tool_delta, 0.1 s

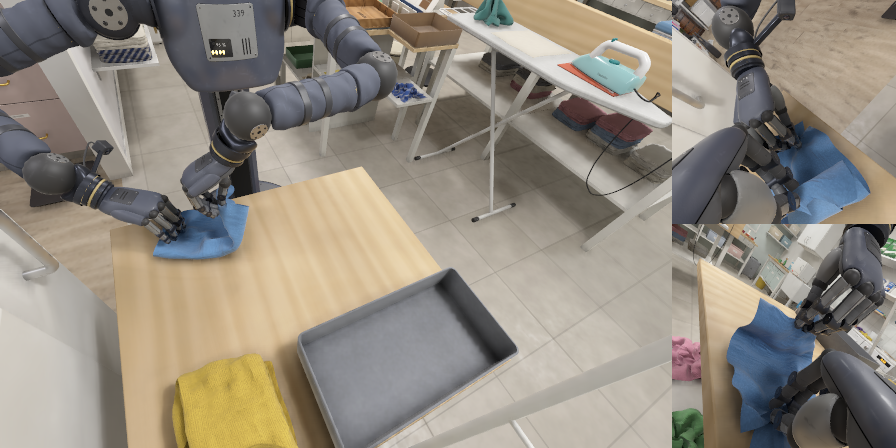R -289 568 417, 38 92 1, 92 -38 -11, 0, tips 16 45 122, 23 57 127, 5 49 123, -13 55 122, -29 57 110. L -191 491 432, 10 99 2, 97 -10 23, 0, tips 15 -38 124, 21 -51 126, 5 -50 126, -12 -47 122, -28 -49 109. Base. Camera 1389, 9 77 63, 99 -12 0

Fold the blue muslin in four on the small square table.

R499496496500500500530t498477502i498514498m499518502r501511499l501512500 L500495500t505460477i498523488m500513493r500500500l500499500 B500500500
